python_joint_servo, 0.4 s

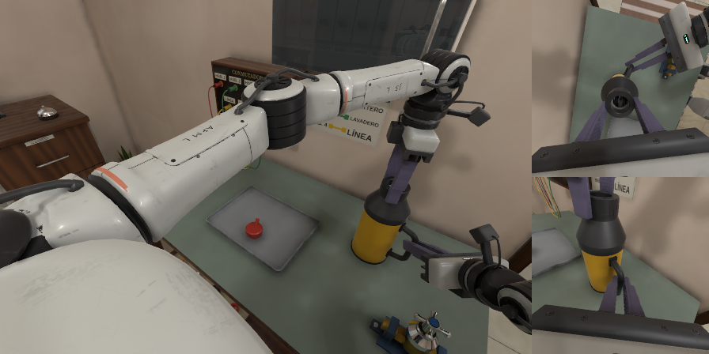R joints 62 14 -79 71 -124 30 8, 638 99 113, 52 64 -57, 78 -63 0, 14. L joints 95 14 -88 39 -91 96 -33, 635 193 237, 1 2 -100, -85 -53 -2, 59. Torso joints 396. Base. Head 48 37. Camera 128 64 599, 53 59 -60, 74 -67 0
right.servo_j([1.077, 0.250, -1.373, 1.238, -2.161, 0.520, 0.147])
right.gripper.move(0.014)
left.servo_j([1.650, 0.248, -1.528, 0.683, -1.588, 1.670, -0.573])
left.gripper.move(0.059)
torso.move(0.396)
base.move(0.000, 0.000, 0.000)
head.move(0.840, 0.649)

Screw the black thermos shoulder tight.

right.servo_j([1.081, 0.242, -1.375, 1.224, -2.153, 0.517, 0.138])
right.gripper.move(0.000)
left.servo_j([1.647, 0.241, -1.523, 0.669, -1.575, 1.680, -0.966])
left.gripper.move(0.050)
